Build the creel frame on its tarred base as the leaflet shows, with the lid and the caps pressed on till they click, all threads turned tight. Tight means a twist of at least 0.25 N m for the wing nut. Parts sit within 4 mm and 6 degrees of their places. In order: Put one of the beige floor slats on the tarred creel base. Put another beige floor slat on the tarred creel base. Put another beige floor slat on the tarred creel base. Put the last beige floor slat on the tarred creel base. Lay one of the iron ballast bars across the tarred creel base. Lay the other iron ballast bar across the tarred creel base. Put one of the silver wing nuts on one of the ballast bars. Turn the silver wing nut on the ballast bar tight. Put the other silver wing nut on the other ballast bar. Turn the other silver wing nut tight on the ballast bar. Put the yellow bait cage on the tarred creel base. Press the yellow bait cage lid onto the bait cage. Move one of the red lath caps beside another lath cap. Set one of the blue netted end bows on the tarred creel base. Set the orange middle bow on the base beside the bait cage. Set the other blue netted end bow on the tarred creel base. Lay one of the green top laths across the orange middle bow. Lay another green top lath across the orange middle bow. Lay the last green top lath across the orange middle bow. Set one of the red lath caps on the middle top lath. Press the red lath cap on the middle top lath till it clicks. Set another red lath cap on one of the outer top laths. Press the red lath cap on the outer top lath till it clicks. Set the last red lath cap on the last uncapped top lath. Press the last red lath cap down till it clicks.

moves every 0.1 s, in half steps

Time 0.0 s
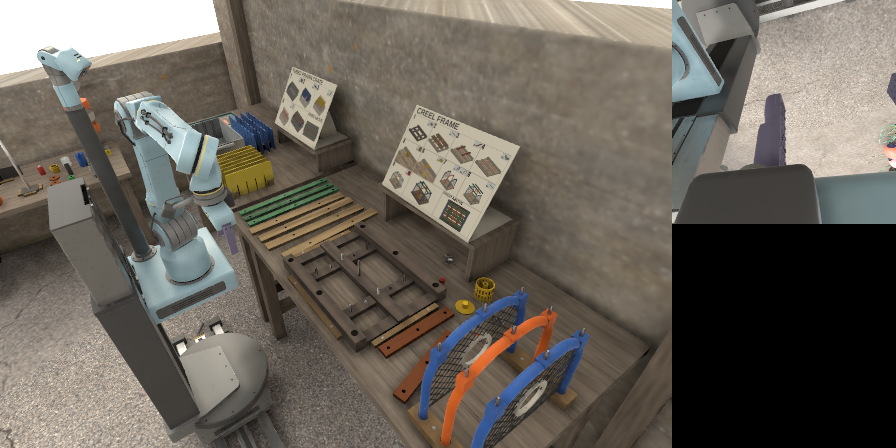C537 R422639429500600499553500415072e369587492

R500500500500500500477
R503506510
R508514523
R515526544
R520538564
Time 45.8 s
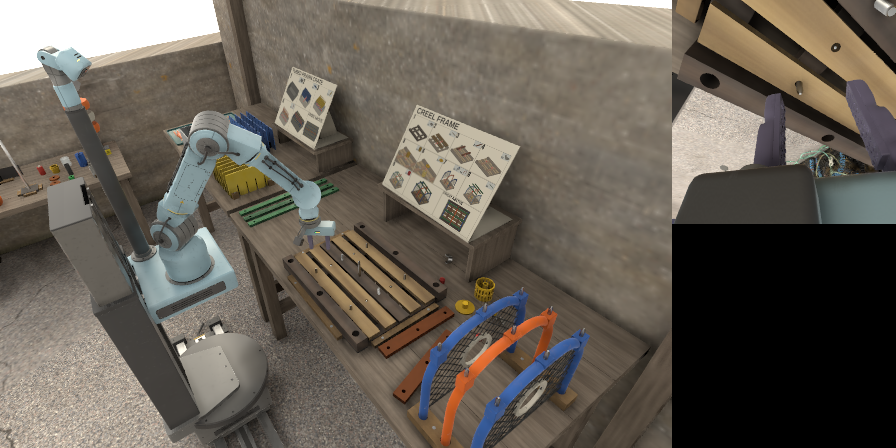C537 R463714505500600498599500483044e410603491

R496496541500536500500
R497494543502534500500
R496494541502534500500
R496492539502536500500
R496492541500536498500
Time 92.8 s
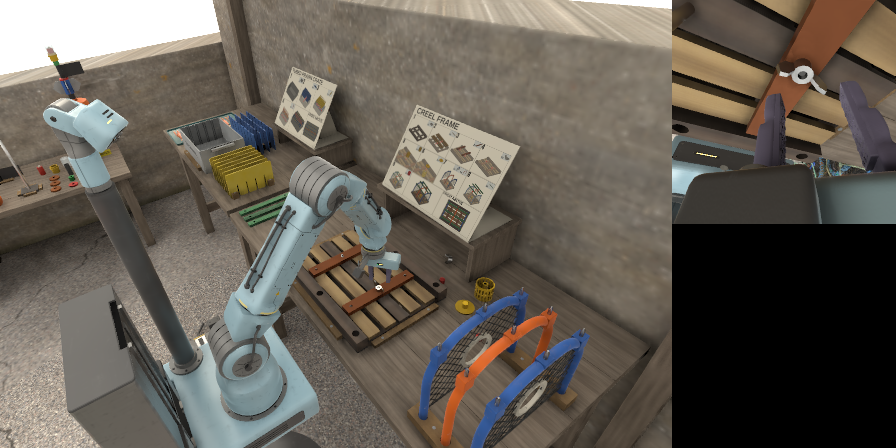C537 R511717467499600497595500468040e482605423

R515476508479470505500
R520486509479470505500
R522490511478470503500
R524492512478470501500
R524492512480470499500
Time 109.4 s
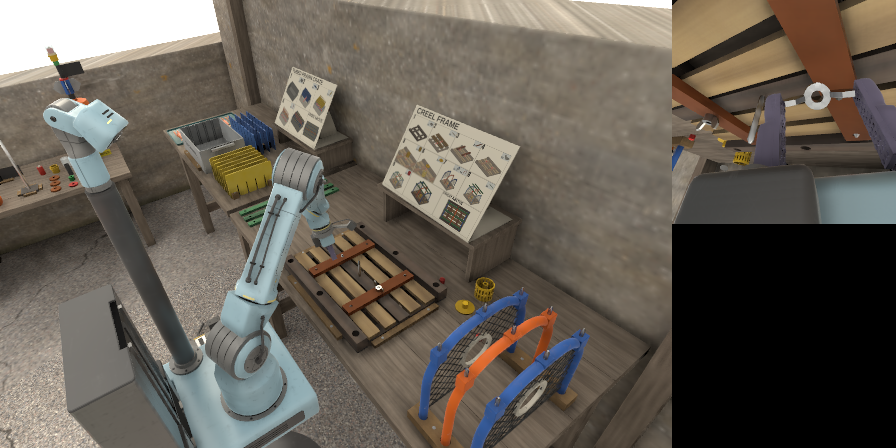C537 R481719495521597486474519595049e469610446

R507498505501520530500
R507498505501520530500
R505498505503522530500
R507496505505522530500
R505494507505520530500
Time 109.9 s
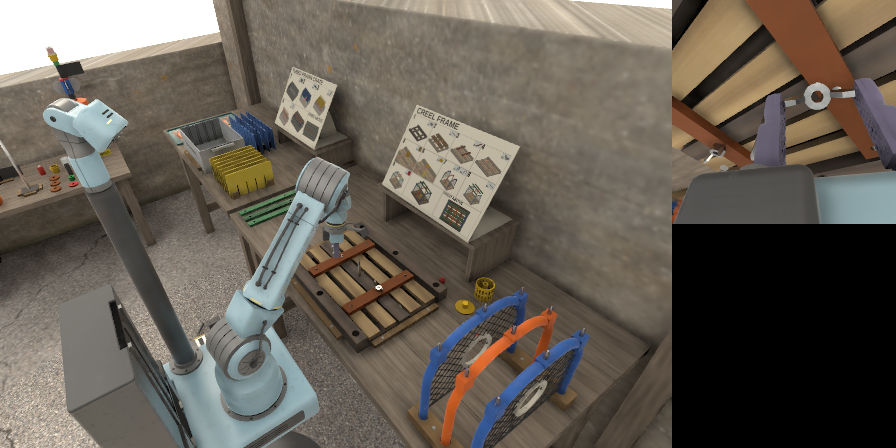C537 R483718496490599488489511599049e482615441

R507494507505520530500
R507496507505520530500
R507496509507522529500
R507496509509522529500
R507494509509520529500
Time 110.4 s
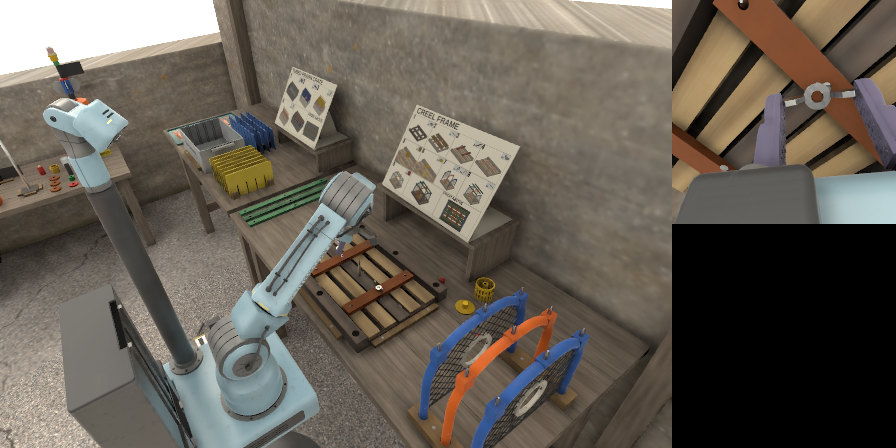C537 R485716499462592498507504600049e495622434

R507498509508520527500
R505506509510518525500
R505512507510516523500
R505520503506512515500
R500524502503506506500
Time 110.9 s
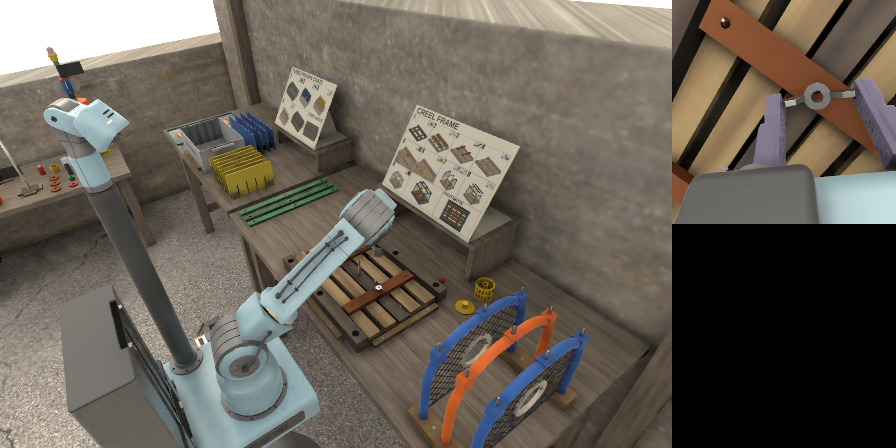C537 R486719500446583511520500598049e505630428

R498518500500502502500
hold
hold
hold
R500502500
R498504502500500498500
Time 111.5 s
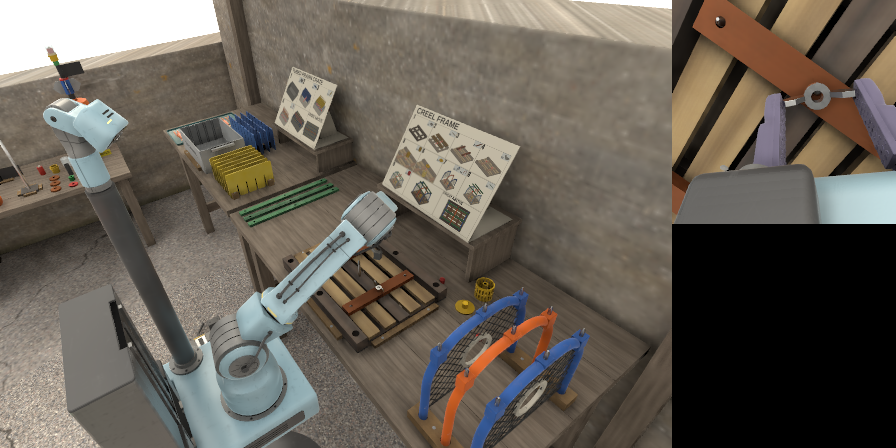C537 R486721500445583512521500598049e506632429

R499506504499500496500
R498510502
R500510500
R500510500
hold
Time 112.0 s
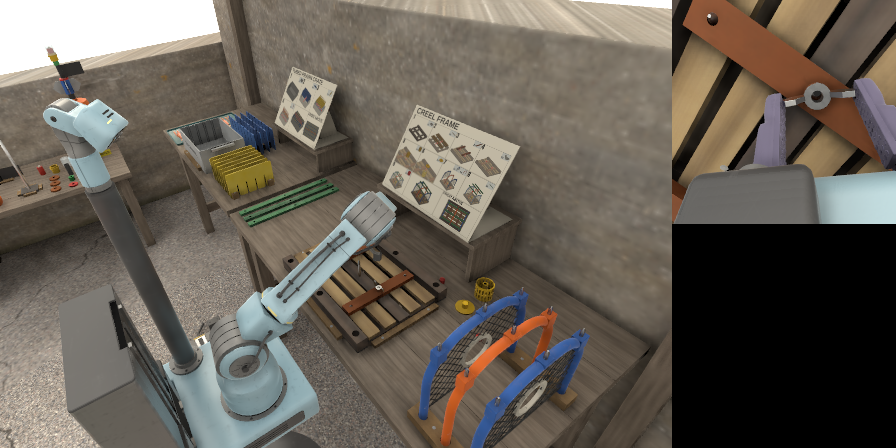C537 R486724501447584511521500598049e506633430

R500504500
R500504500
R500504500
R500504500
R500502500
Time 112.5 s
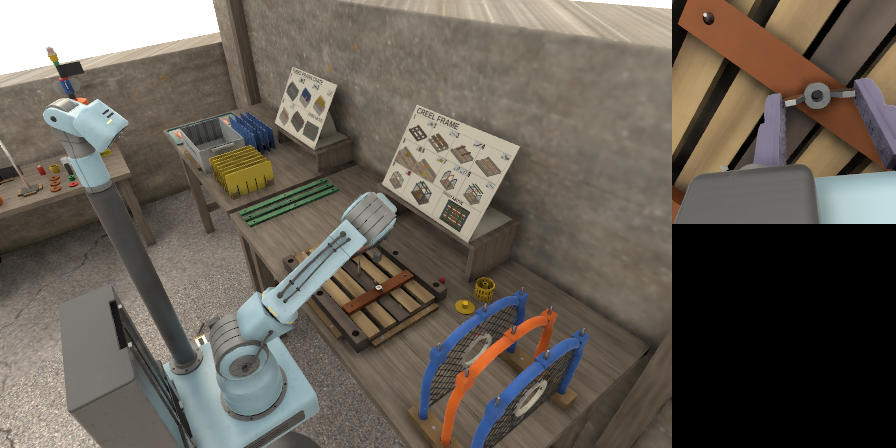C537 R486725501447584512521500598049e507633430

hold
hold
R500502498500500500510
hold
hold
hold
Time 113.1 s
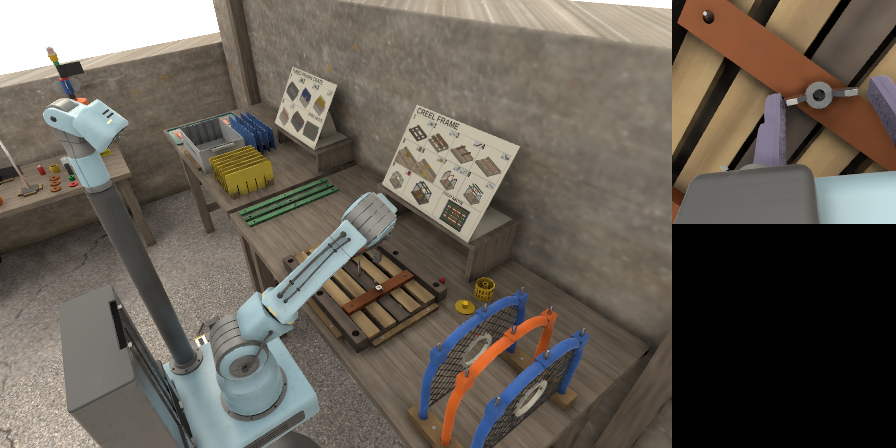C537 R486725501447584512521500598059e507633430

hold
R499498496
hold
R500500498
hold
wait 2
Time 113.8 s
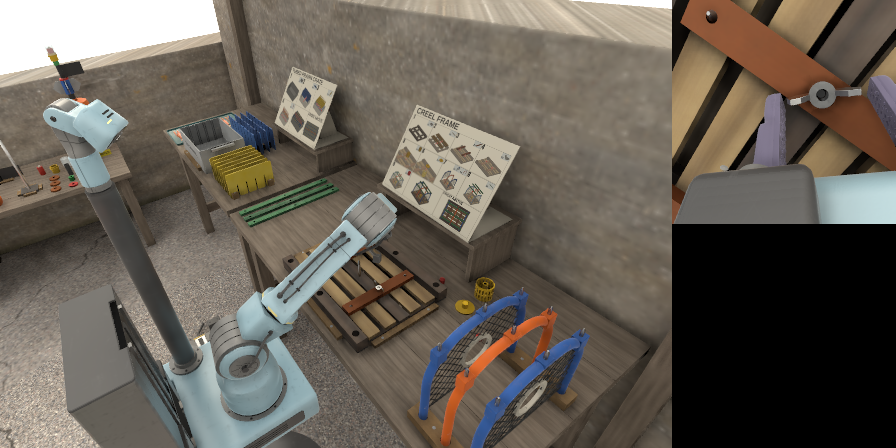C537 R486725500447584512521500598059e507633430

R500484500
R500468500499500496500
R501468504496500484500
R499478508494500475500
R494488515493500467500
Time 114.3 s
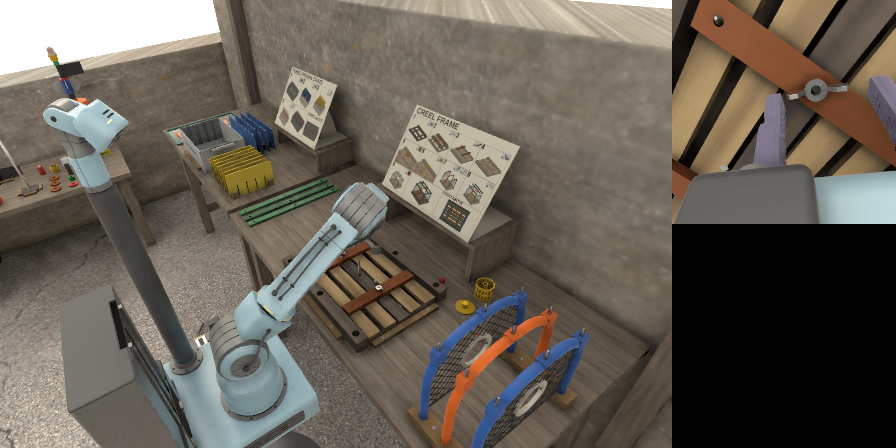C537 R486719501456589509521500598059e500626431

R493496519493500465500
R491502524492498463500
R493502523493500465500
R493502521493500467500
R493502519493500469500
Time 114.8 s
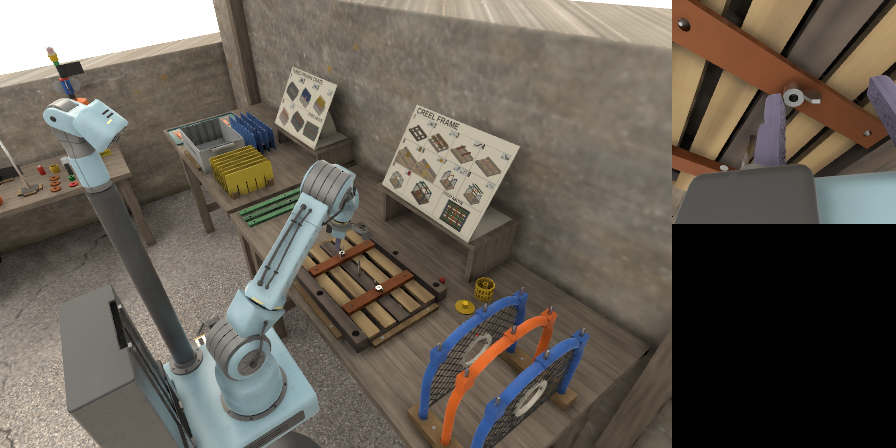C537 R484719506484599503521500598059e483617443

R493500517494500477500
R494500513498500486500
R497500507499500492500
R496500503
hold
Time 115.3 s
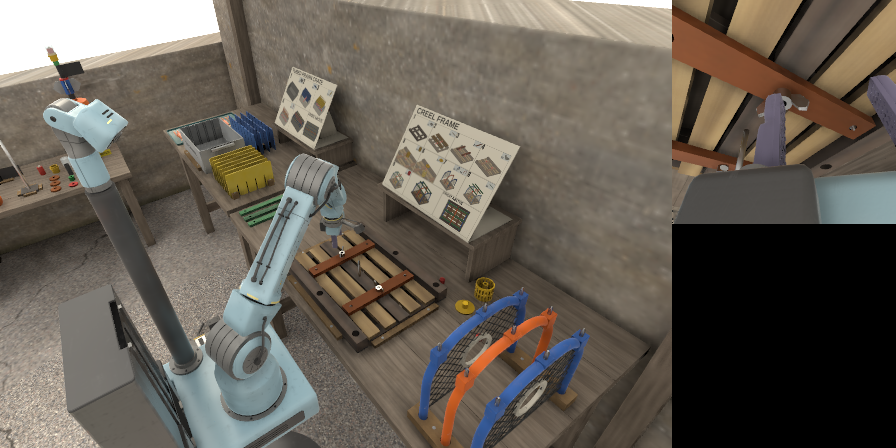C537 R482719510500600500521500598059e475616448

hold
hold
R502510500500500500490
R504520501
R502524502
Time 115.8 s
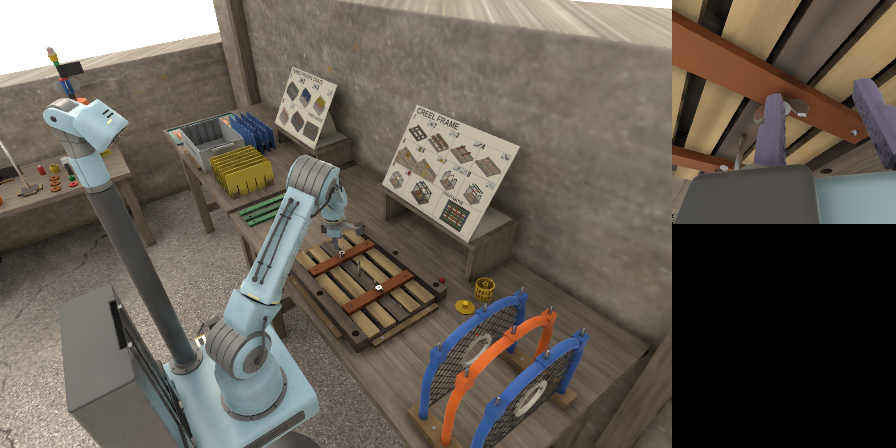C537 R483721510500600500521500598049e476617449

R502520502
R512512514500508500500
R526504526500518500500
R539502514500522500500
R543500491500522500500
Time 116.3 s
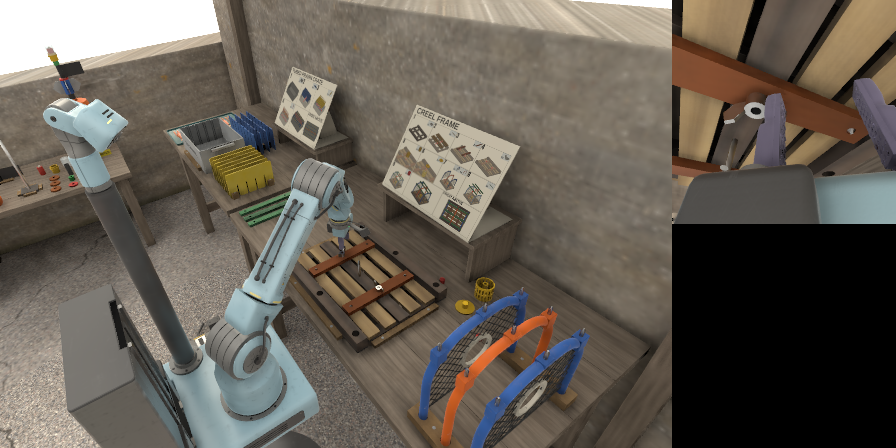C537 R489724513500600500533501594049e478621452

R538500472502522500500
R520500458502522500500
R495500454500522500500
R474500464498522500500
R461500482498520500500
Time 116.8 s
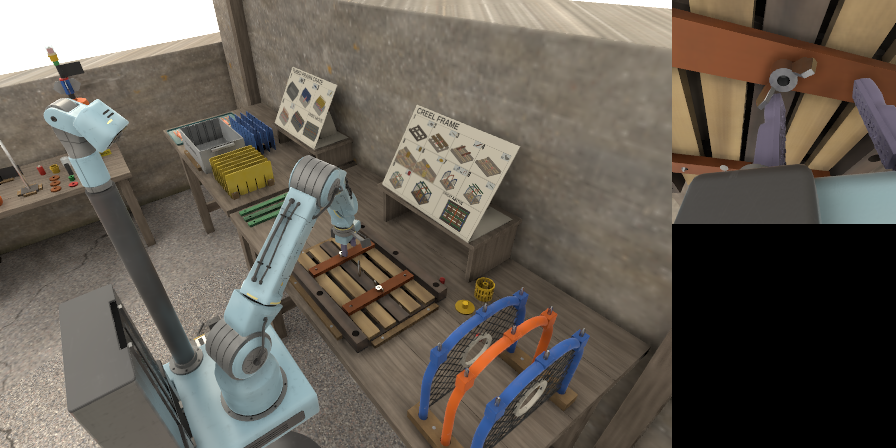C537 R490724504500600500551500586049e478617447

R454500505500520500500
R462500526498522500500
R476500542498522500500
R503500546500522500500
R526500536500522500500
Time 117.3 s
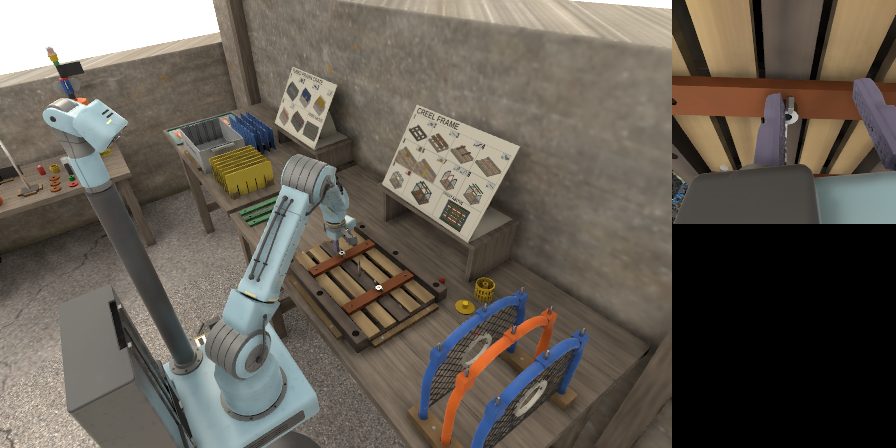C537 R484724511500600500567500574049e472618452

R541500516500520500500
R548500497502520500500
R538502474502522500500
R522502458500522500500
R497500454498522500500
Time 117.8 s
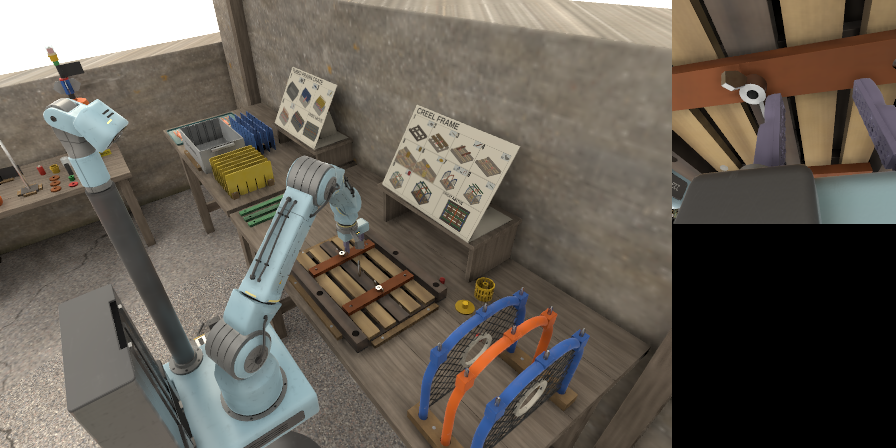C537 R493724507499600500582500557049e475618450

R476500461500522500500
R459500482500522498500
R454500501498520500500
R460500526498520500500
R480500540500522500500
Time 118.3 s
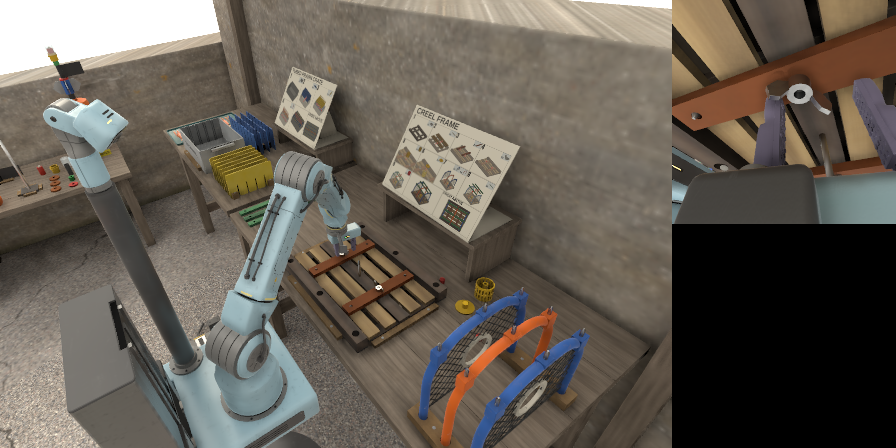C537 R484724506500600500592500538049e469615451

R501500544500520500500
R524502539500520500500
R541502518500522500500
R546500495500522500500
R538500474502522500500
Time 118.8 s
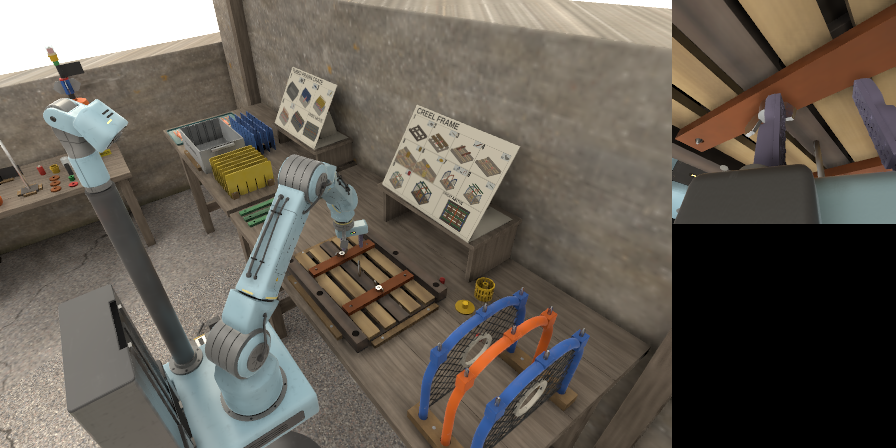C537 R491724512500600500598500521049e470619455

R524500458500522500500
R499500454500522500500
R477500459500522500500
R460500480498520500500
R454502501498520500500
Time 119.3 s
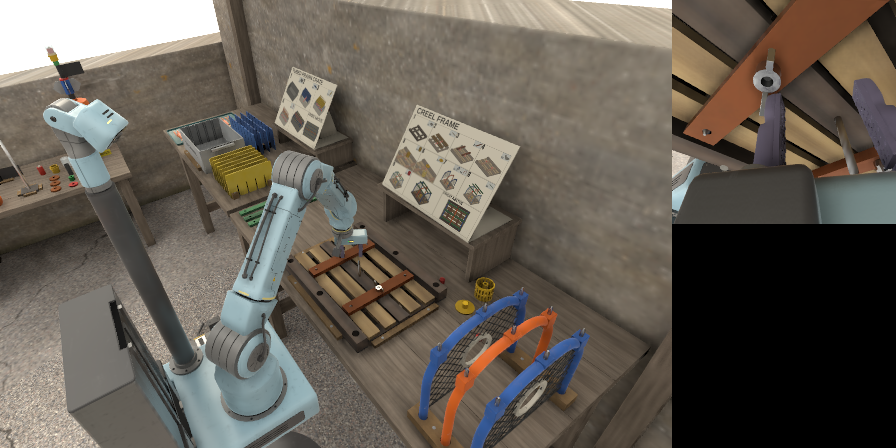C537 R488724503500600500600500498049e468614451

R459502523498522500500
R474500540500522500500
R501502546500520500500
R522500539500520500500
R539500518500522500500
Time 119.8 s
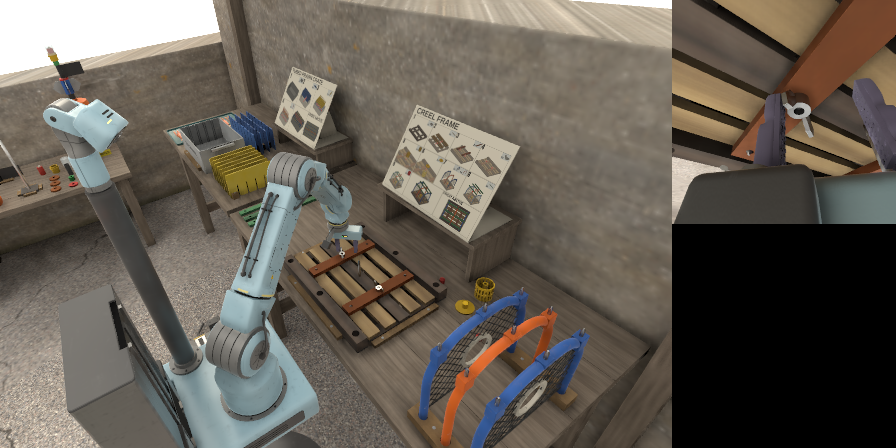C537 R487724512500600500597500477049e464617457

R546500497500522500500
R537502476500522500500
R524502460500522500500
R499500454500520500500
R477500457500520500500
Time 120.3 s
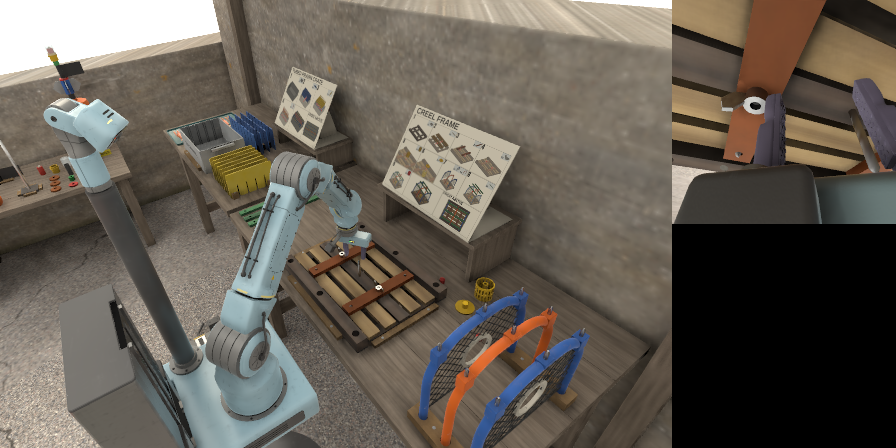C537 R492725504499600501591501458049e466616454

R460500476498522500500
R453500499498522500500
R461500524500520500500
R471500537500520500500
R488502538500516500500
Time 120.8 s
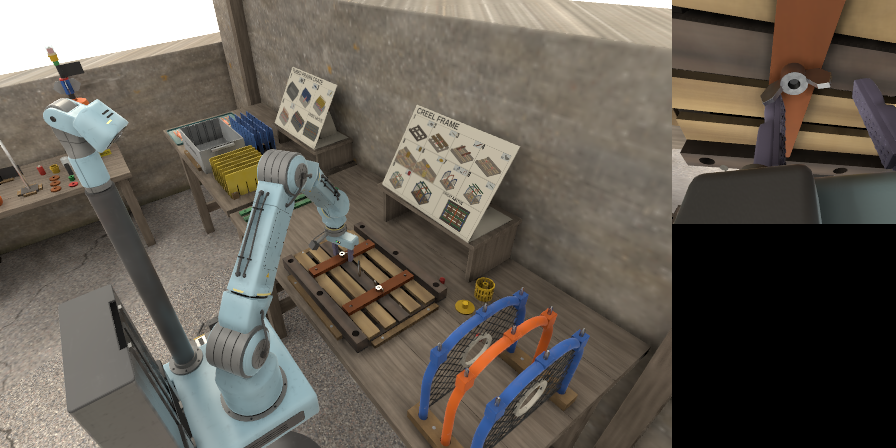C537 R484725506500600500581500441049e459614456

R501500530500512500500
R504500516
R503500506500500500485
R502500500500494500500
R502500500500490500500
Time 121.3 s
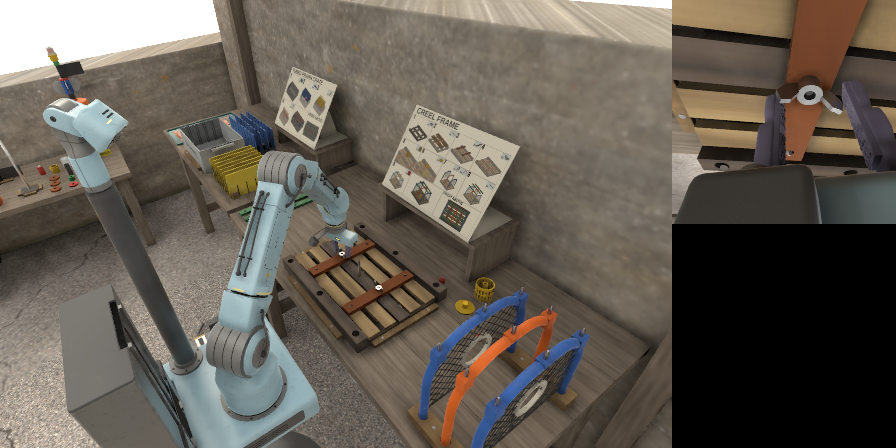C537 R484725510500600500579500439041e458616458

hold
R498500500
hold
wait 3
R502504500500514500500
R506508501500530500500
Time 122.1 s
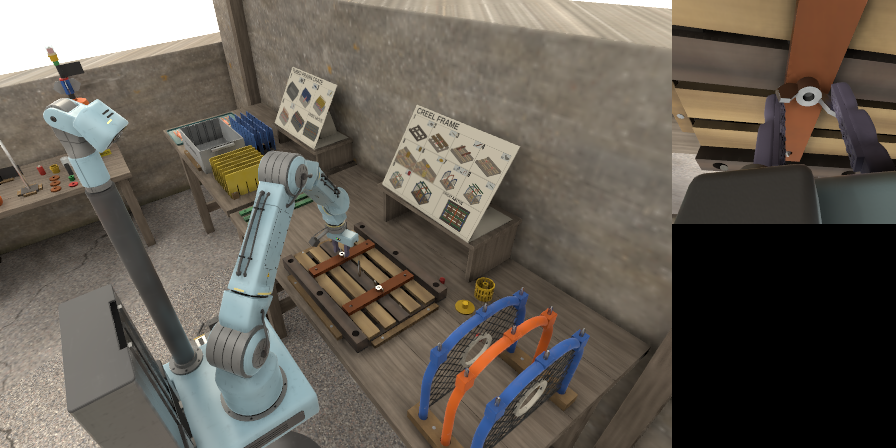C537 R484725510500600500580500440034e458616458

R504508501500538500500
R505502503500538500500
R505500503498538500500
R505500503498538500500
R505500503500538500500
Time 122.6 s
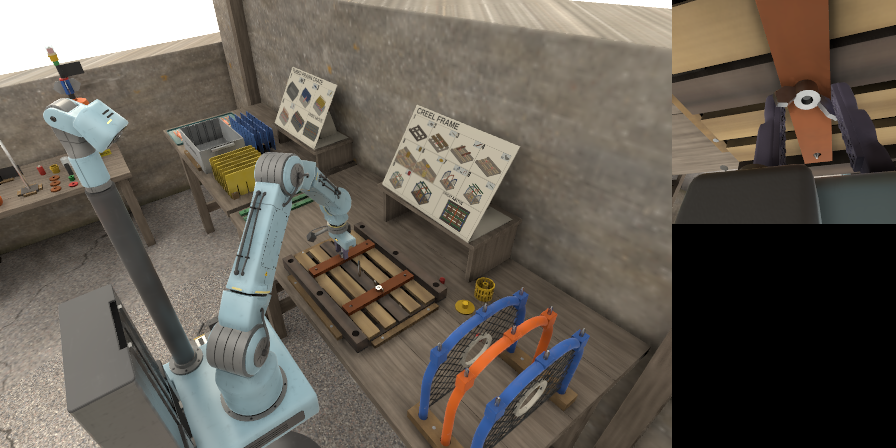C537 R485726511500600500551500414034e456618461

R504500501500538500500
R504500501500536500500
R504500501500536500500
R504500501500536500500
R506500501500538500500
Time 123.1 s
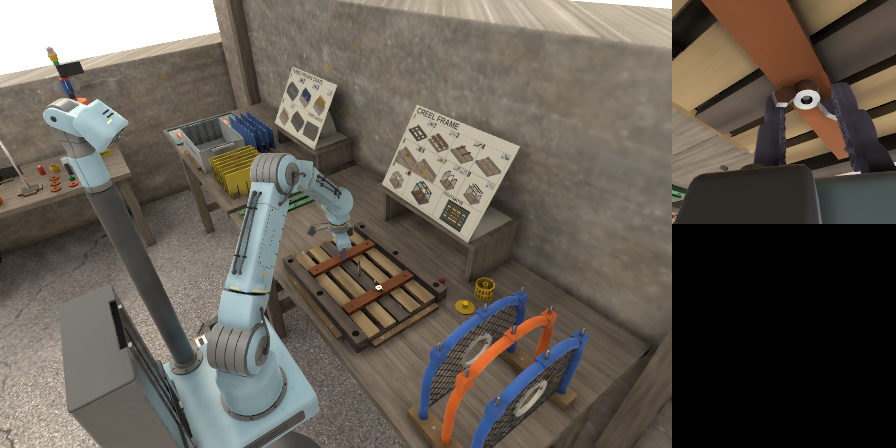C537 R487726511500600500521500402034e453619463

R506500501500538500500
R506502501500538500500
R506502499500540500500
R504502499500536500500
R502502500500524500500
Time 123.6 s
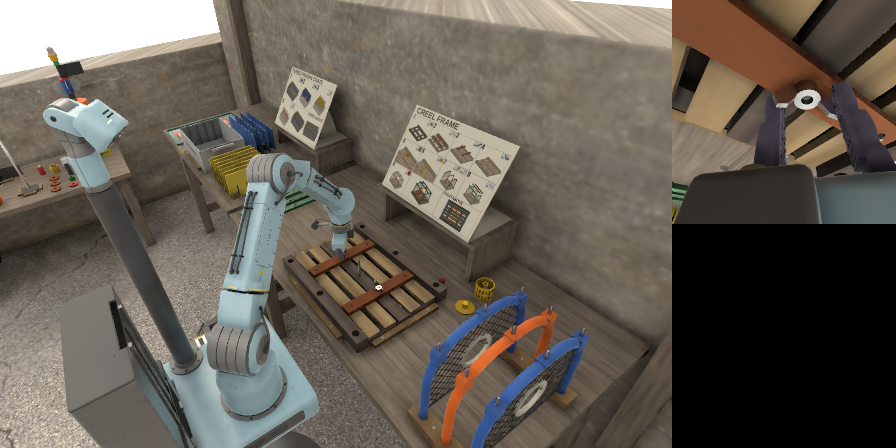C537 R488726511500600500484500401034e450620464

hold
hold
R498500500500490500500
R496500501500478500506
R496498501500480500500
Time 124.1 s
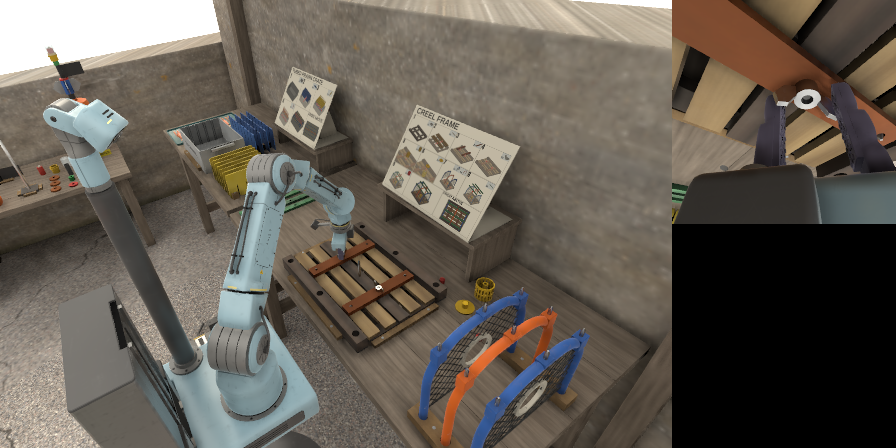C537 R488726511500600500489500401034e450620464

R498496500500488500500
R500496500
R500498500500498500500
hold
hold
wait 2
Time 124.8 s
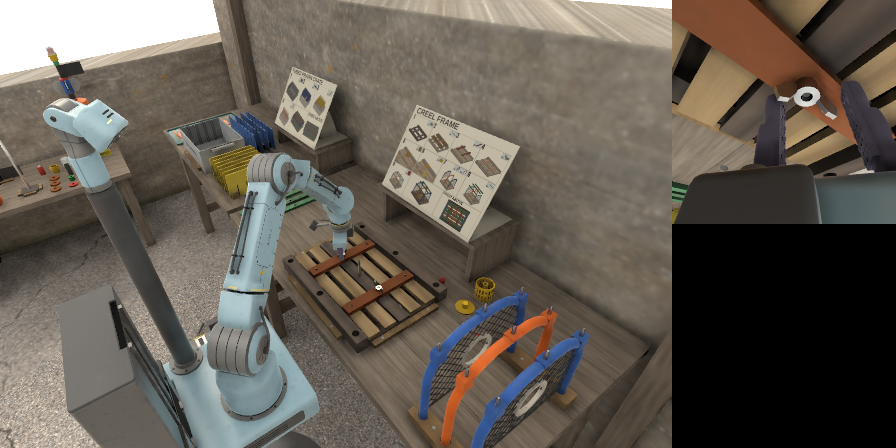C537 R488725511500600500495500400040e451619464

R500482500
R499462496
R497440478500496498500
R497434456499490496524
R513448429501482492500
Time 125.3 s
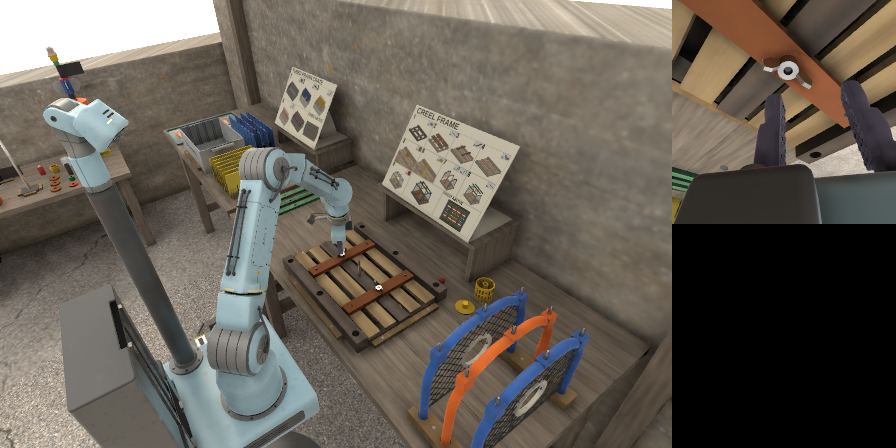C537 R487716508501600500497500400040e448611456

R535472410500476488500
R559488408502472486500
R572496418503470483500
R586500428503470483500
R594500437503468483500
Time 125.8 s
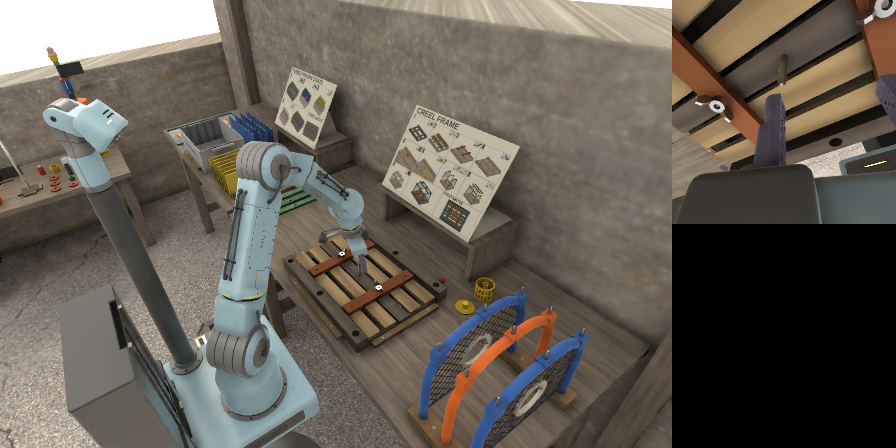C537 R503710483515599505525501403064e454602442

R597500447504468485500
R600500454506470485500
R605500460508470485500
R606498463508470485500
R607498471510470486500e574514454
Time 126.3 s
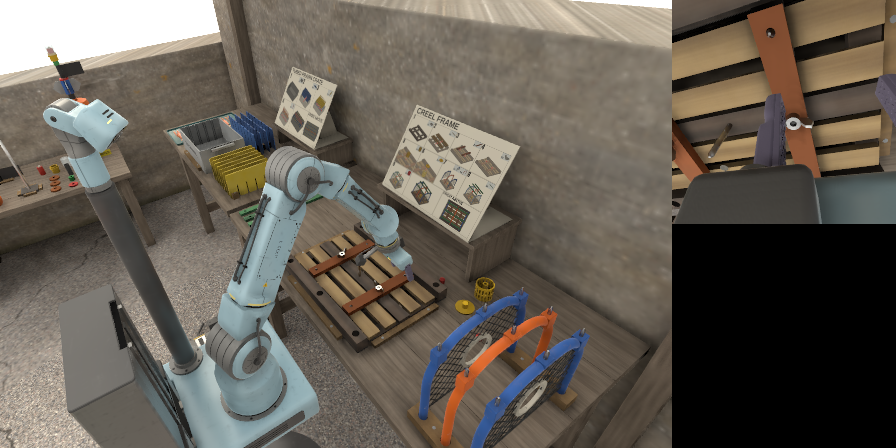C537 R531710471526595516553500415064e471603430

R606500478512470488500e574522456
R608500481512470488500e578528452
R605500486510470488500e582534443
R606502492512470488500
R611504497515470490500
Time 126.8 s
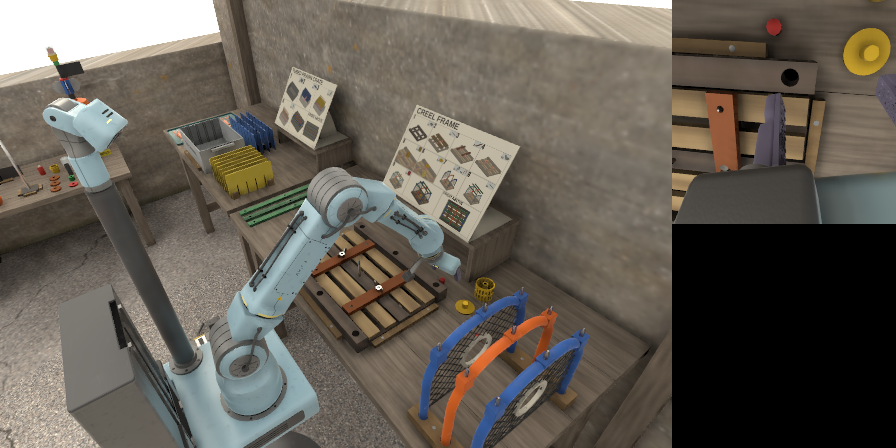C537 R560710466529590533575500434064e493611416

R609508501515470490500
R606514506515472492500
R595532510511478494500
R573548513507486495500
R543552514504492497500
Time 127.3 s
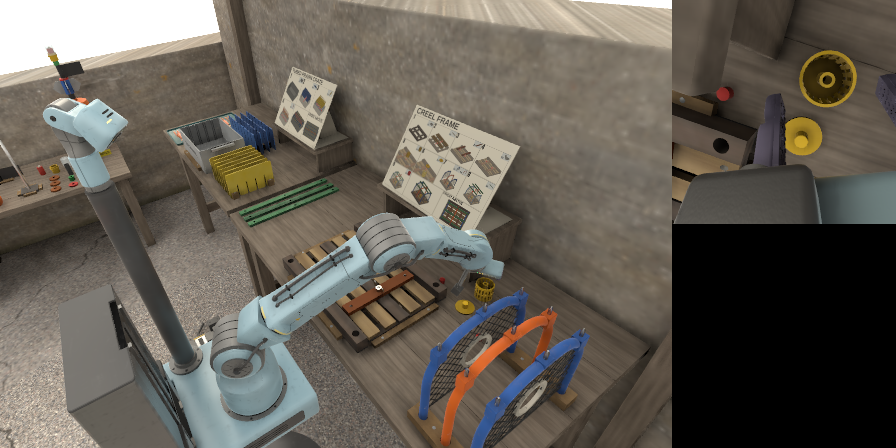C537 R587717467526584548588500453064e515632405

R515544506502498500500
R499524504
hold
R498502502
hold
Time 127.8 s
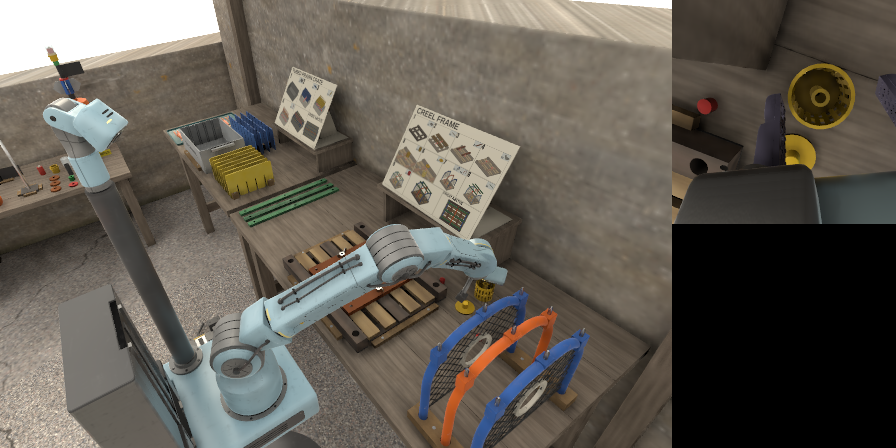C537 R589722468526583549588500453064e518637405

hold
hold
R496510503
R494522501
R496528501
R500528500
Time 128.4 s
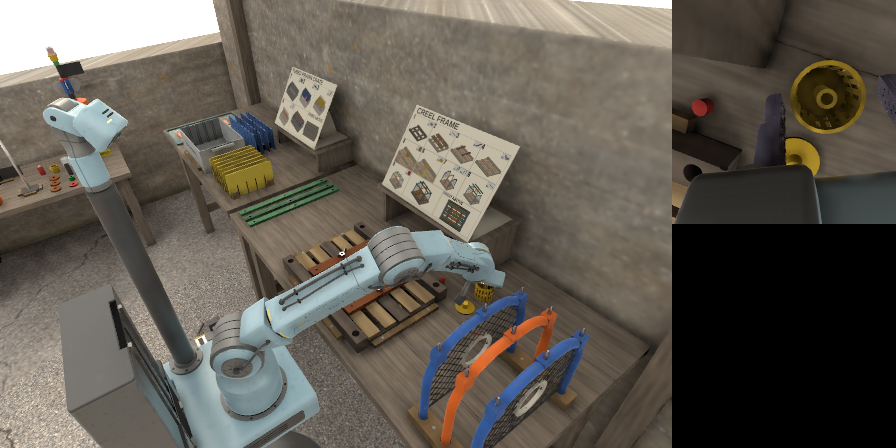C537 R588726468526583549588500453064e519639405

R500526500
R500522500
R504512497
R508504497
hold
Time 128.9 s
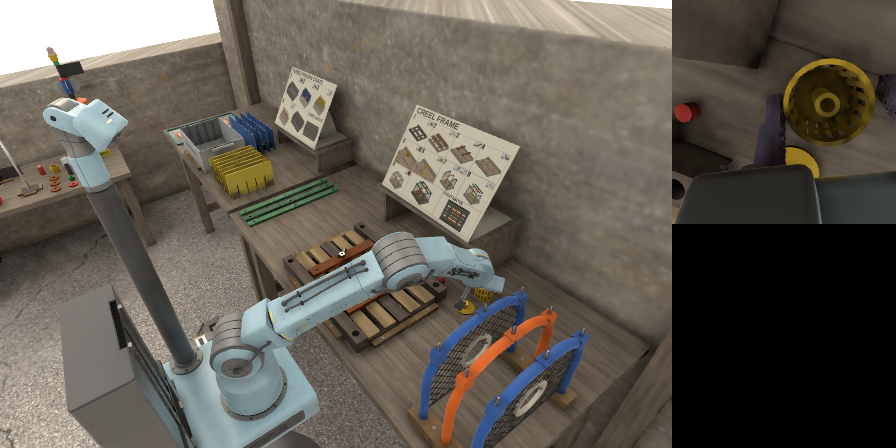C537 R589731468526583549588500453064e520643405

hold
R500500500500500500486
hold
hold
hold
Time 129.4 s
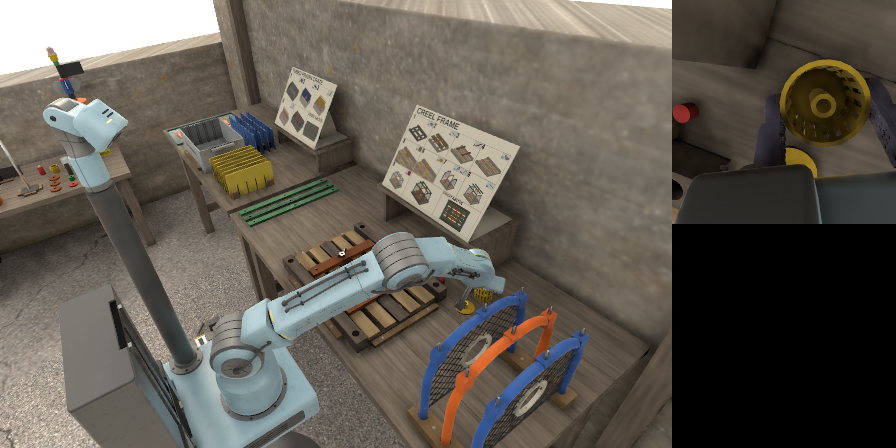C537 R589731467526583549588500453053e520643405

hold
R500500500500500500497
hold
hold
R498480500
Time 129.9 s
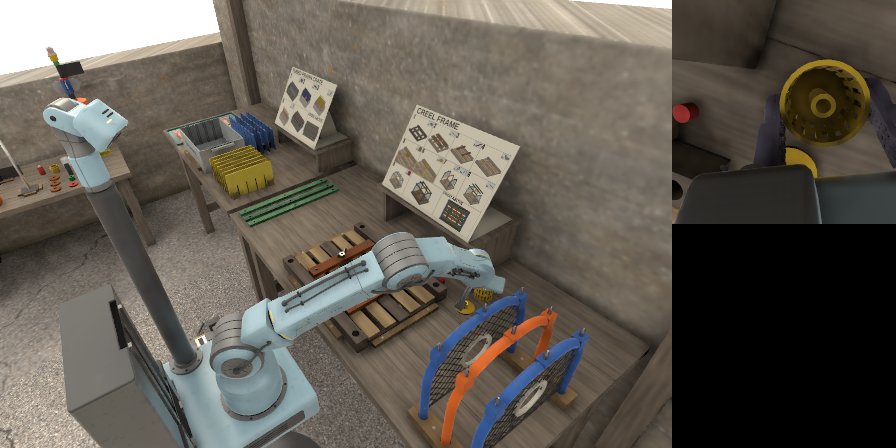C537 R589731467526583549588500453052e520643405

R494460499
R472442492
R449434486
R424438481
R406452482
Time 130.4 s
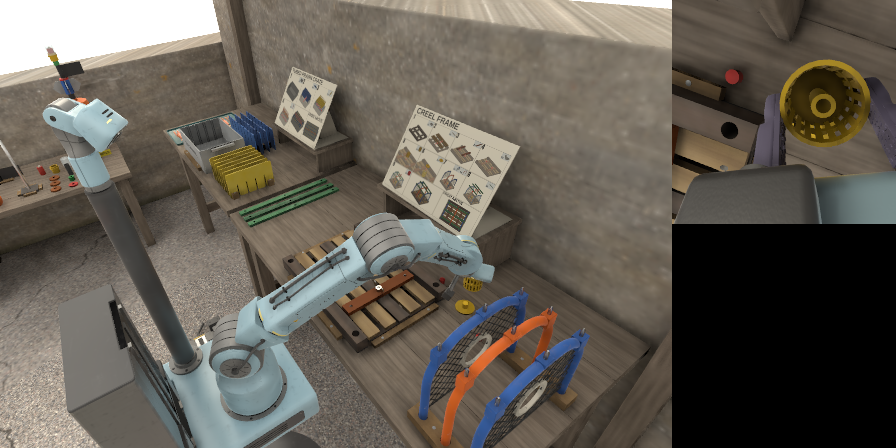C537 R576715464526583549588500453052e512627400

R397462486500498500500
R395468490
R392472494
R391474499
R391476501
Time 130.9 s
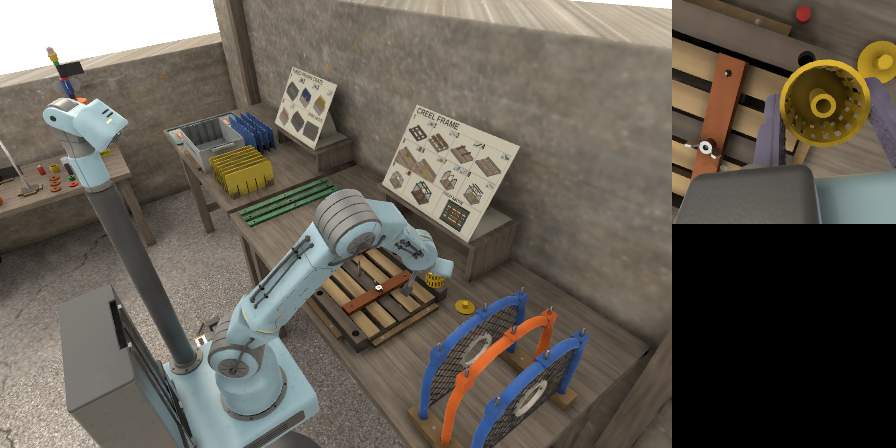C537 R546707462526583549589500454052e496609395

R390476507500498502500
R393478512
R391478517
R394476522
R393476529500498500500
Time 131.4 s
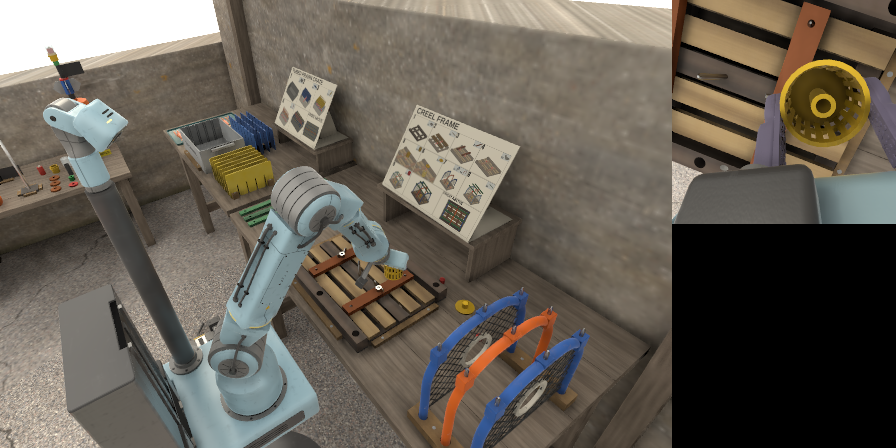C537 R517700467526583550589500454052e478597396

R397478538
R408478545
R428482547
R450488546
R463492546
